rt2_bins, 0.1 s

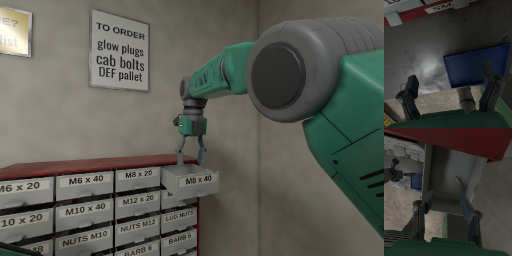R 589 -268 1474, 9 0 -100, -1 -100 0, 55. L 544 62 1051, 0 0 -100, 0 -100 0, 116. Base. Head -26 -1. Camera 127 -41 1567, 89 -45 2, -45 -89 0

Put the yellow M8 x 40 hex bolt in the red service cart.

0 130 128 128 128 128 128 134 128 128 128 128 128 128 0 128 128 128 128 128
